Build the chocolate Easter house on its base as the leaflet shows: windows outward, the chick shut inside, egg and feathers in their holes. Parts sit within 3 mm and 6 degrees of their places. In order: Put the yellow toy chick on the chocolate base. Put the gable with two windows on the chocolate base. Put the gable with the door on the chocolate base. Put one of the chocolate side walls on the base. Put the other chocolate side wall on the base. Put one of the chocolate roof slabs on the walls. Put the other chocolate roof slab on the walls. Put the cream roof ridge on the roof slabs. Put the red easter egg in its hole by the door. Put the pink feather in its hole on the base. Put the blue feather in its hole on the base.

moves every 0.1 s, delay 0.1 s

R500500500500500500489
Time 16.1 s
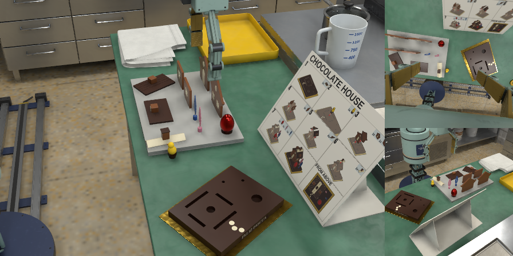C537 R508649522500600500522500402176e407504528

R498506499501504500500
R494515497501510501467
R489526495502516502500
R486535494503522503460
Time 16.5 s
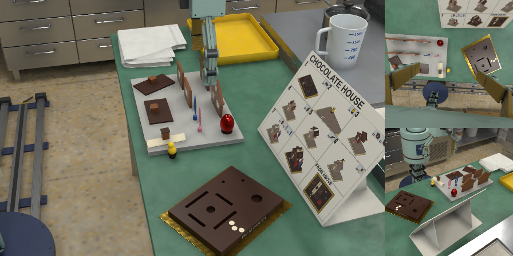C537 R507653522499600501511501401176e408505527

R483540492503526504460
R482542492503527505460
R482542492503527505460
R483542492503527505460
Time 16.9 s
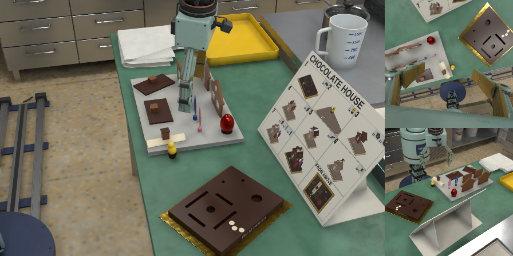C537 R499671518494600507472505404146e414510523

R482543492502527506460
R482544492501527506460
R484543493501525506460
R486540493501522506463
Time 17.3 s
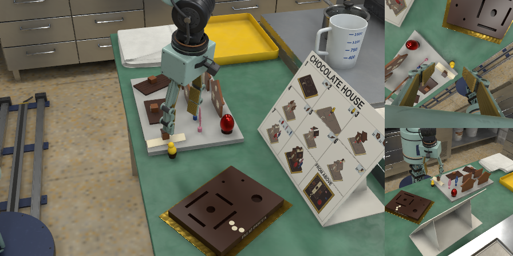C537 R491690515489599513435503425089e422518517

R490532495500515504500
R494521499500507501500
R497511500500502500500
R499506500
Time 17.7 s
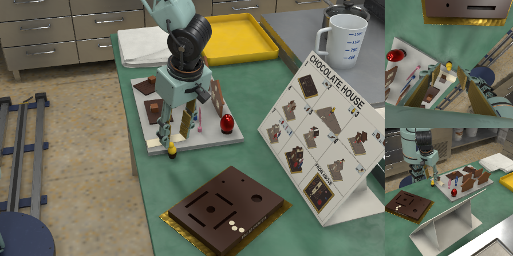C537 R488703514487598517421500439059e429525512

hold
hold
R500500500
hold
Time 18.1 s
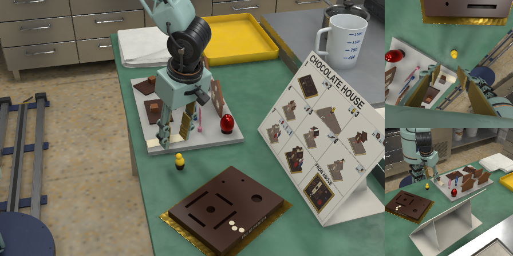C537 R488704514487598517421500439059e430526512

hold
hold
R502498496499496498500
R504496491498491496500
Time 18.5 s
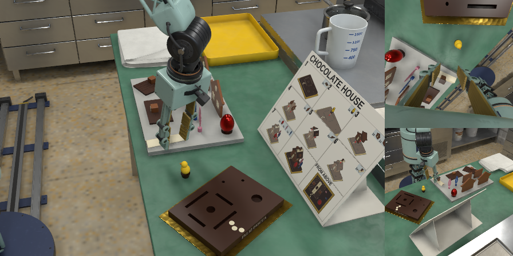C537 R488704514487598516422500438059e430526512

R506494486497486495500
R507493482495483494500
R508493480494481493500
R508494480494480493500
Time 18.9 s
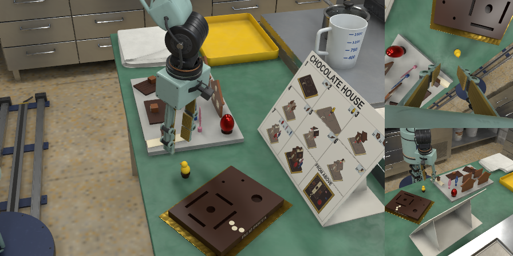C537 R490701507493599509438503422059e427523512

R508497482494482494500
R506501486494485495500
R504506492496491497500
R502509497
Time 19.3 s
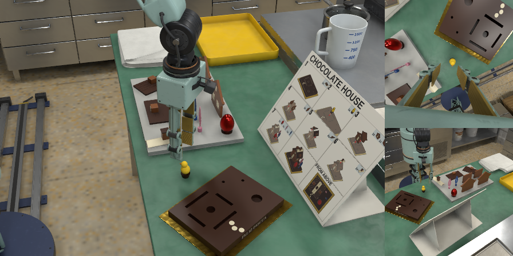C537 R493700500499600501459501409059e425521512

R500507499498499499500
R499503500
hold
hold
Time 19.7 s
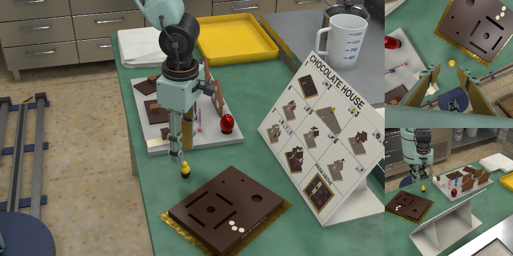C537 R493703499500600500461500408059e426522512

R501500500
hold
hold
hold
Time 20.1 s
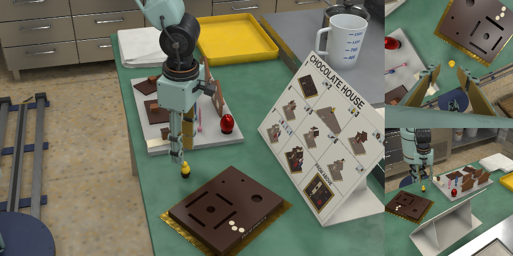C537 R493703499500600499461500408059e426522512

R503493493501498501500
R506489488501496501500
R505496490
R502507497500499500500
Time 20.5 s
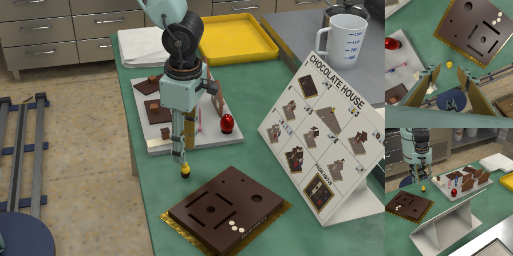C537 R495700496500600500464500407059e425522511

R501509499
R500504499
R500501500
hold
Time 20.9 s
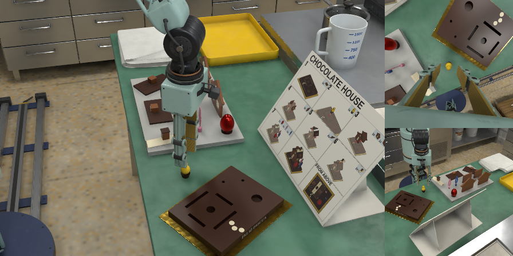C537 R495703496500600500464500407059e427523510

hold
hold
hold
R500509500500501500496
R499518500500501500488
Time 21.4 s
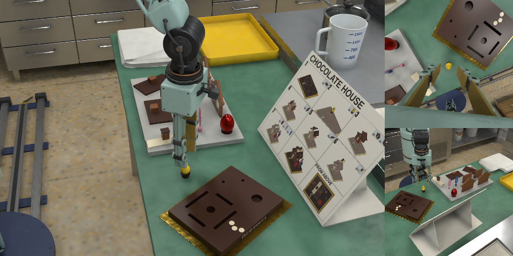C537 R495703496500600500464500407059e427523510

R499525500500501500500
R499524501500501499486
R500520500
R500515500
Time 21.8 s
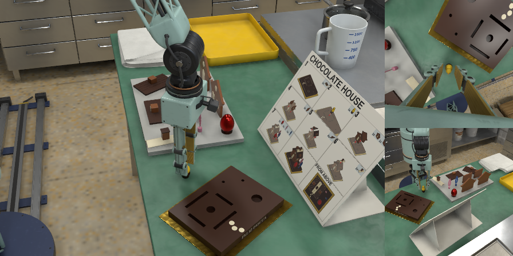C537 R495713496500600500463500407042e432529509

R500507500
hold
hold
R500500500500500500494
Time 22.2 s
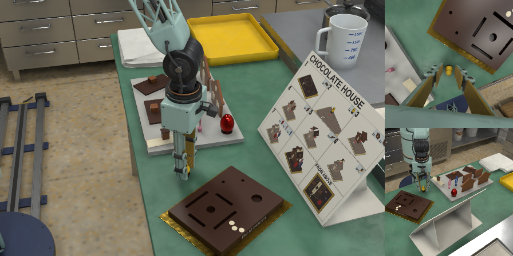C537 R495716496500600500463500407042e434531508

hold
hold
hold
R500500500500500500486
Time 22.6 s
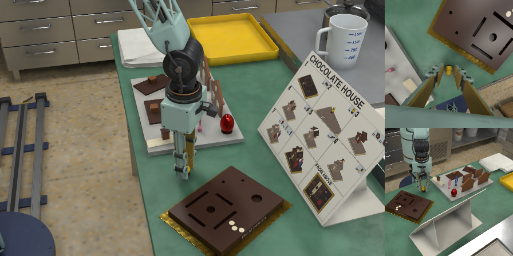C537 R495716496500600500463500407036e434531508

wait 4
R500500500500500500495
hold
hold
R500491500
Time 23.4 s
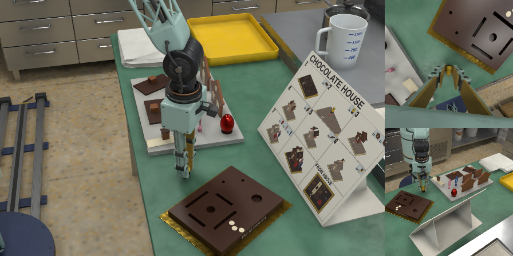C537 R495716496500600500463500407025e434531508

R500481499500498500500
R501474496500491500500
R504474492500483500500
R506480488500476501500
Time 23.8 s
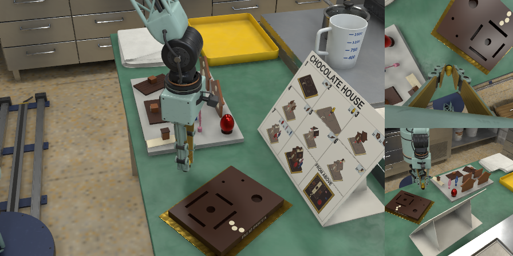C537 R495708495501600500472500404025e430527509

R507486486500472501500
R507494485500470501500
R507496485499470500500
R507498485499470499500
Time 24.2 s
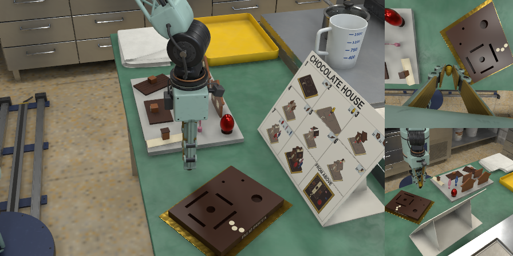C537 R498702488500600501515501401025e427525506

R506499485500470499500
R507500485500470500500
R507500486499470500500
R507500486499471499500
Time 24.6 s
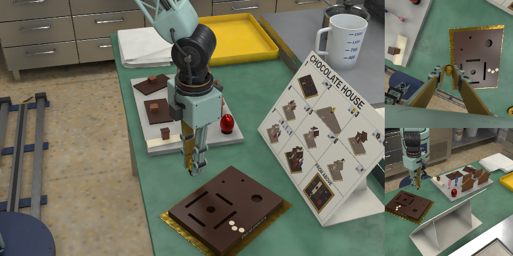C537 R501702482499600501558501419025e428527502

R506499485499471499500
R506500485500470500500
R507501486500470500500
R507501486499470499500
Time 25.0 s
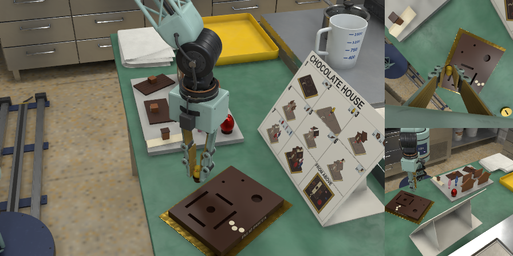C537 R504702475500600500588501453025e429529498

R506500486499470499500
R507499485499470499500
R507500485500470500500
R506501485500470500500
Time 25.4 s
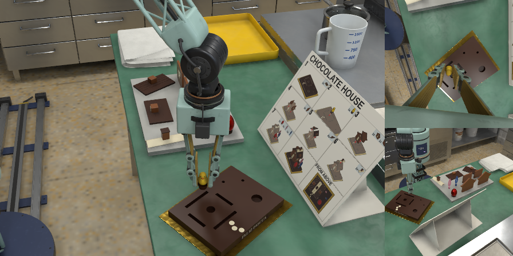C537 R507702468500600500600500504025e430532494

R507501485500470499500
R507502486499470499500
R506503486499471500500
R506504487499473500500
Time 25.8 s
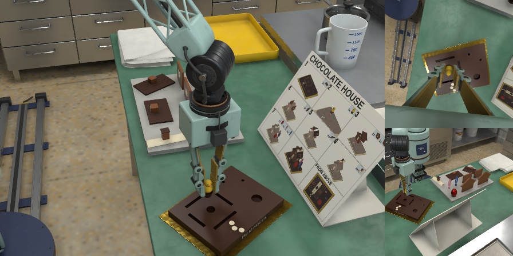C537 R510702463500600500590500543025e431534491

R505507488500476499500
R504510492500484499500
R502512496500492499500
R500508499
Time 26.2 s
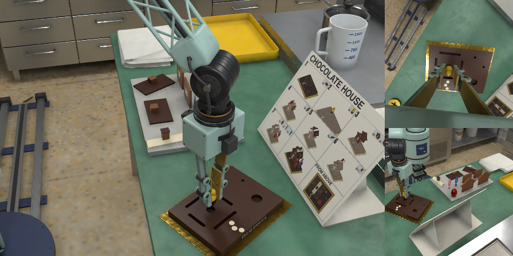C537 R512706458500600501573500568025e433538488

R499503500499499500500
hold
hold
hold
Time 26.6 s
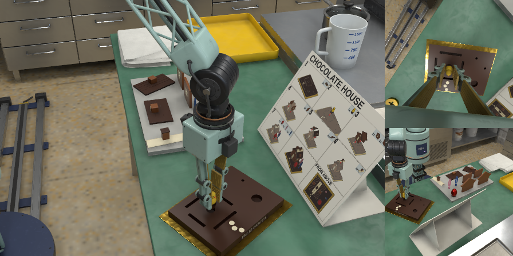C537 R511708458500600500572500569025e434539488

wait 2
R500501500
R500502499
R500504499
R500505500
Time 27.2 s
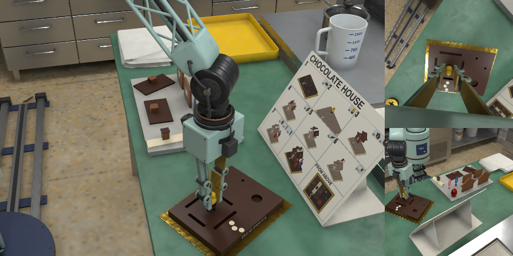C537 R511708458500600500572500569025e434539487

R500506500
R500505500
R500505500
R500506500
